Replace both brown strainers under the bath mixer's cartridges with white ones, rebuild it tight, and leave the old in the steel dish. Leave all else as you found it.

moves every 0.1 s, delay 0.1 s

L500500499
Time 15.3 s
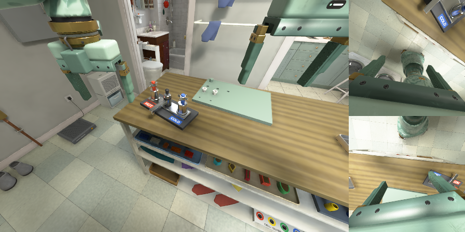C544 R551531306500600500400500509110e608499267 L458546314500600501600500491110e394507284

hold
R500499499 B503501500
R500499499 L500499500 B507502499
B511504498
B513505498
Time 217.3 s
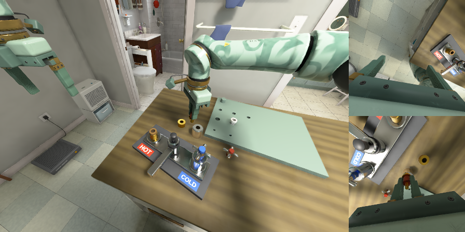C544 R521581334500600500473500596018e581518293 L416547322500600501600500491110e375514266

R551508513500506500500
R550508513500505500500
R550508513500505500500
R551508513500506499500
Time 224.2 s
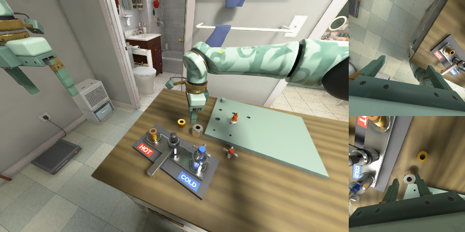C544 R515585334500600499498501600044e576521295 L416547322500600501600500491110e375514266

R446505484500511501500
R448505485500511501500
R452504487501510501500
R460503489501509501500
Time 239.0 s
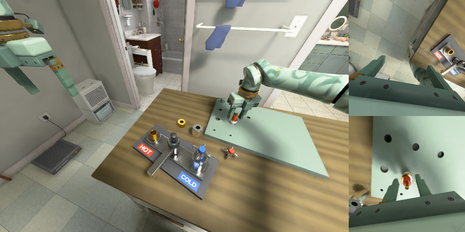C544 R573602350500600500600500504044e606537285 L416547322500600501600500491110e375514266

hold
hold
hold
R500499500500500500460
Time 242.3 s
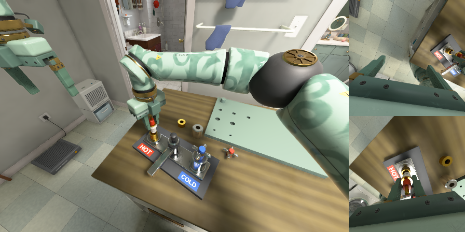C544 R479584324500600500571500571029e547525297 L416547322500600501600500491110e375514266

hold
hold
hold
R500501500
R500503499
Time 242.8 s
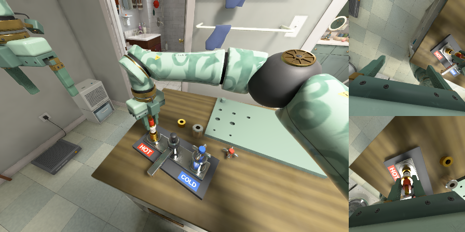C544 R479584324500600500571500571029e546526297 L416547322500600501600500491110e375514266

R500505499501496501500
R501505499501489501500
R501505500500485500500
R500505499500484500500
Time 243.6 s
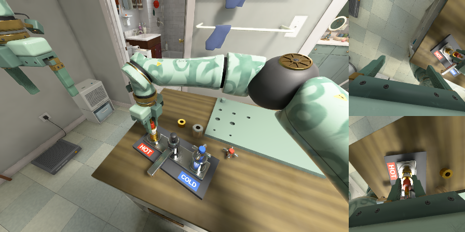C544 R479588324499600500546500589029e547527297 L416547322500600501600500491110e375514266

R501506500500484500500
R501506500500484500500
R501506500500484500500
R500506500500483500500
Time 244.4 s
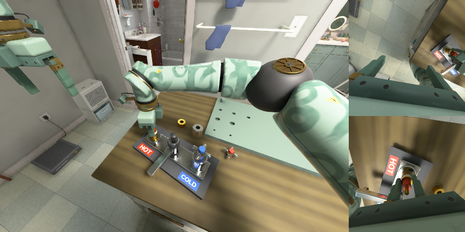C544 R479593323499600500499500600029e547529297 L416547322500600501600500491110e375514266

R501509501501483499500
R501511500500483499500
R500499500499506500500
R500499500
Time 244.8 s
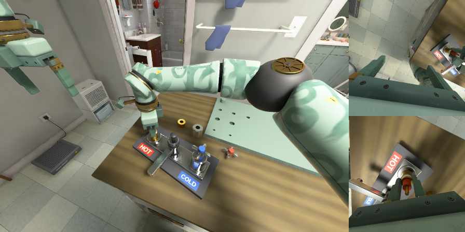C543 R479594324500600501475499597029e546528298 L416547322500600501600500491110e375515267

hold
hold
hold
hold
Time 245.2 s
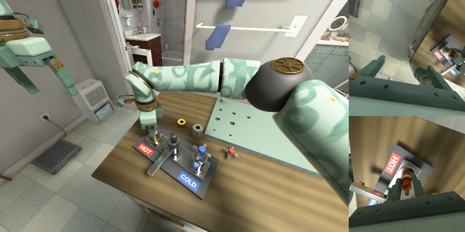C544 R479594323499600499486501599029e546528297 L416547322500600501600500491110e375514266

R500499500500500500516
hold
hold
hold
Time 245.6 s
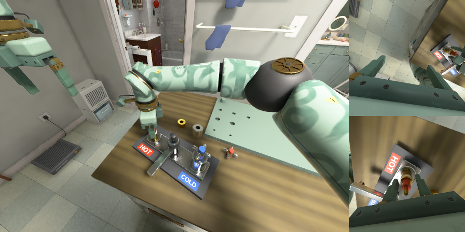C544 R479594324500600499486501599045e546528297 L416547322500600501600500491110e375514266

R500496499
R500489499
R500482499
R500477499
R501474499
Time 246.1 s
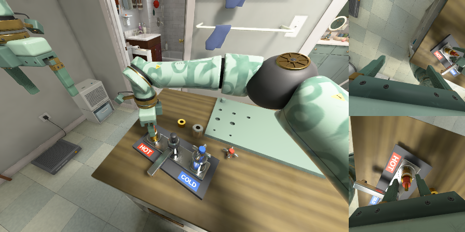C544 R479589323499600499486501599045e546526297 L416547322500600501600500491110e375514266

R500474500
R501476501500498500500
R503481502500496500500
R507487505500492500512
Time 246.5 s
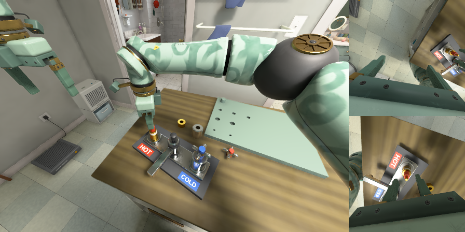C544 R479579324499600499485500599045e546520295 L416547322500600501600500491110e375514266

R512492510500487500500
R516496513500484500500
R519500515500483500500
R520504517500483500500
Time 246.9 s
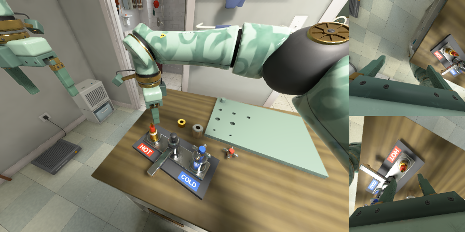C544 R484575328499600499468500595057e549517295 L416547322500600501600500491110e375514266

R520509518500482500500
R520514518500482500500
R520519518501483500500
R520523518501483499500
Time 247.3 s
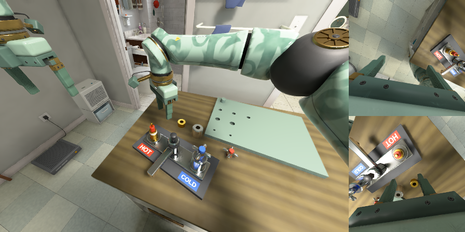C544 R492579335499600499445500583057e554519296 L416547322500600501600500491110e375514266

R520525517500483499500
R520527517500483500500
R520528518500483500500
R520527517501483500500
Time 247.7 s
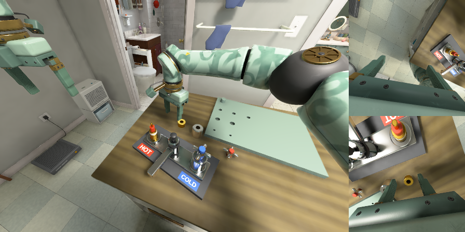C544 R500590343500600500426500567057e557526298 L416547322500600501600500491110e375514266

R518525516501482500500
R514522513500484500500
R510519509500489500500
R505513504501493500500
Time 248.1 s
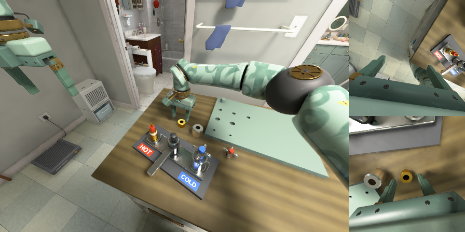C544 R508601349500600500411500546057e559533299 L416547322500600501600500491110e375514266

hold
R501501500
hold
hold
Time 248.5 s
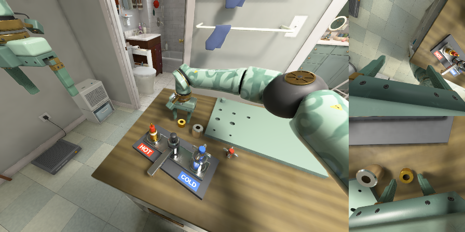C544 R509604351500600501409499541057e560535299 L416547322500600501600500491110e375514266

R500499499
hold
R500502498499500500500
R500507498
R500514498
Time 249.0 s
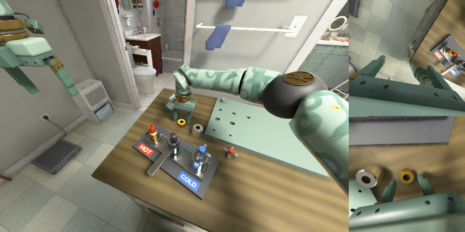C544 R509605350500600500409500541057e560535300 L416547322500600501600500491110e375514266

R500517499
R500513500
R500507500
hold
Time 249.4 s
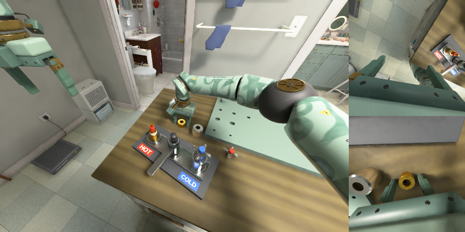C544 R509611350500600500409500541057e559539300 L416547322500600501600500491110e375514266

R500500499
R500500499500500500460
R500500499500500500460
R500499500500500500461
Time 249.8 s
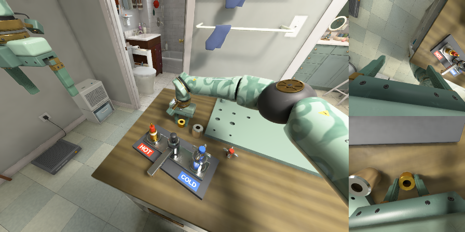C544 R509612350500600500409500541039e559539300 L416547322500600501600500491110e375514266

hold
hold
hold
R500491499
R499481498
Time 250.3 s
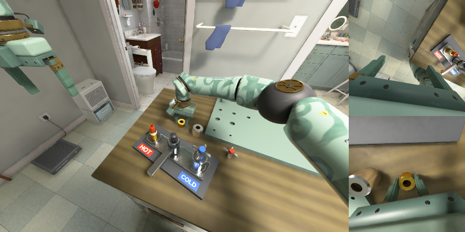C544 R509612350500600500409500541039e559539300 L416547322500600501600500491110e375514266

R497472496500498500500
R494467493500496500500
R487463488500493500500
R481461483500490499500
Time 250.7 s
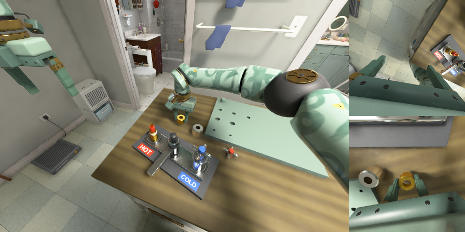C544 R508602349500600500408500538039e560533299 L416547322500600501600500491110e375514266

R476461478500488499500
R473462475499488500500
R472466474499488500500
R472471474500488500500
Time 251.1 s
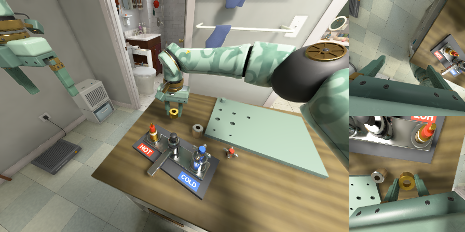C544 R498585341500600500403500523039e556522297 L416547322500600501600500491110e375514266

R472478474500488500500
R473484475500489500500
R475492477500489500500
R478499479499488500500
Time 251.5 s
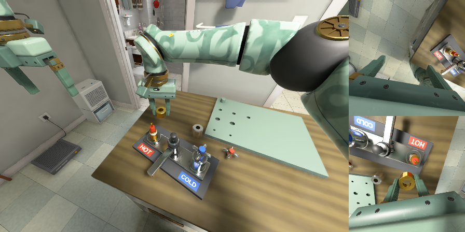C544 R487575330501600500400500506039e550515294 L416547322500600501600500491110e375514266

R484505485499488501500
R491510491500488501500
R496516496500488500500
R499520498500489500500
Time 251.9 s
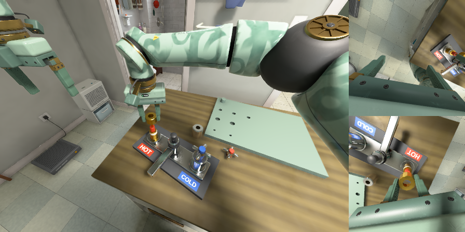C544 R479577324500600500401500488039e546516294 L416547322500600501600500491110e375514266

R500520500500491500500
R501517500500494500500
R500510499
hold
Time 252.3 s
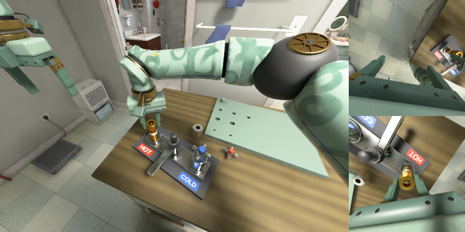C544 R479585323500600499403500475039e545520295 L416547322500600501600500491110e375514266

R500500499
hold
R501499500
hold
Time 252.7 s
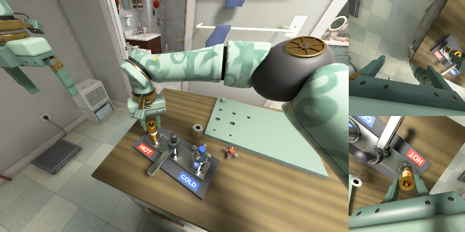C544 R479587323500600500403500474039e545521295 L416547322500600501600500491110e375514266

hold
R501499500
hold
hold
hold
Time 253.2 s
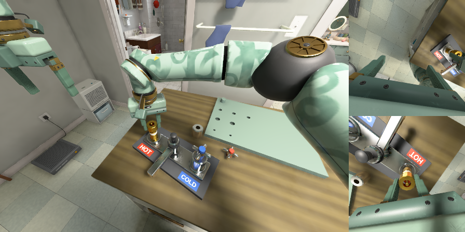C544 R479587323500600500403500474039e546521295 L416547322500600501600500491110e375514266

R500500499
R499503499
R499505499
R500505499
R500504499
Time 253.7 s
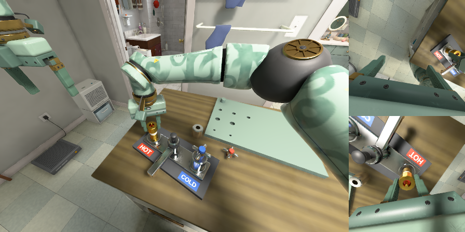C544 R479588323500600500403500474039e545522296 L416547322500600501600500491110e375514266

R501504499
R500505499
R500505499
R500505499
